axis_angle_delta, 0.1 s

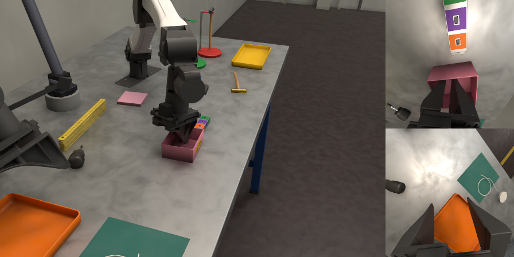R 340 -320 918, 44 16 -89, 85 -40 34, 75. L 422 4 815, -2 -15 -99, 99 -15 1, 12. Camera 839 -708 1340, -41 75 -51, 87 49 2

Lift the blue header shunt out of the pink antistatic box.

left position: 0.0 0.0 0.0; gripper: 0.3
